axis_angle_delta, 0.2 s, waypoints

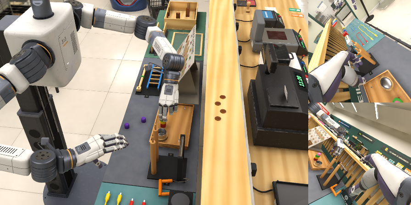R 399 -421 1112, 49 42 -77, 59 49 64, 96, tips 15 -12 123, 21 106 124, 4 106 125, -13 107 122, -28 104 102. L 538 -96 1006, 1 0 -100, 7 100 0, 39, tips 15 -19 125, 24 -73 126, 6 -73 125, -10 -40 66, -21 -39 60. Camera 659 -1074 1887, -13 76 -64, 99 15 -2

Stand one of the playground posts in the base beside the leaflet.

right position: 0.0 0.0 0.0
left position: 0.2 -2.1 1.2; rotation: -0.01 0.01 1.00 15.4; gripper: 2.8; thumb: 0.0 -0.6 -0.1; index: 0.0 0.4 0.0; middle: 0.0 0.2 0.0; ring: 0.0 -0.1 -0.1; little: 0.0 0.0 -0.1
